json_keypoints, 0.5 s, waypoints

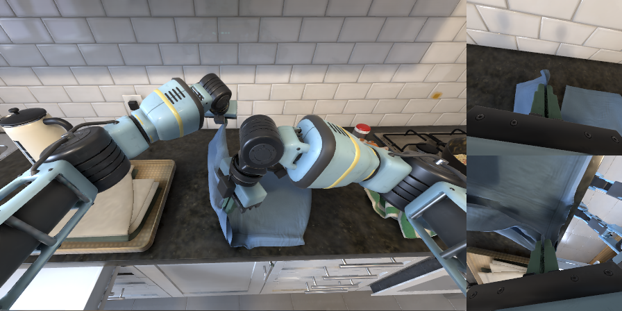R 371 13 1035, -2 28 -96, -87 -48 -12, 4. L 726 38 1073, 64 -6 -77, -10 -100 0, 3. Base. Head 0 42. Camera 142 1 1412, 74 0 -67, 0 -100 0
{"right": {"points": [373.9, -20.3, 1150.0, 381.3, 18.5, 1036.1, 360.6, 7.2, 1033.3]}, "left": {"points": [649.7, 45.6, 1165.2, 725.1, 26.9, 1073.1, 727.3, 49.3, 1073.1]}, "base": [0.0, 0.0, 0.000], "head": [0.001, 0.732]}

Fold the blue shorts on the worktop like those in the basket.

{"right": {"points": [373.7, -21.1, 1150.3, 380.0, 17.3, 1036.3, 361.5, 7.1, 1033.8]}, "left": {"points": [649.5, 44.9, 1165.4, 725.1, 27.6, 1073.3, 727.0, 47.5, 1073.3]}, "base": [-0.7, -78.9, 0.000]}
